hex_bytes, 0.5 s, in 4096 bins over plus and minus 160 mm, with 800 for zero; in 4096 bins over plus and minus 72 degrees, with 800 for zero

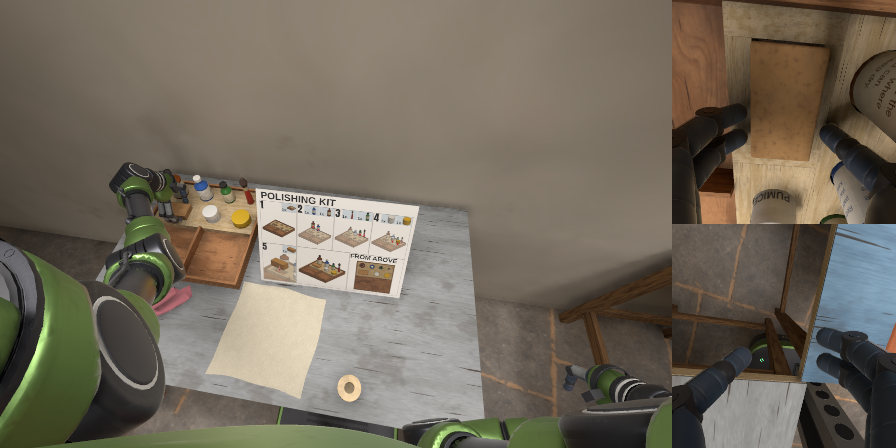R 501 725 11, 11 98 -15, 11 -16 -98, 53, tips 0 -36 146, 12 34 146, -12 34 146. L -519 838 576, 0 100 -1, 16 1 99, 59, tips 0 38 145, 12 -38 147, -12 -38 147. Base. Camera 887, 0 85 53, 100 0 0

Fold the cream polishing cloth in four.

8008008008008008009398008008008008008008008008005C86045F382580283686B800800800800800800800800800800800800
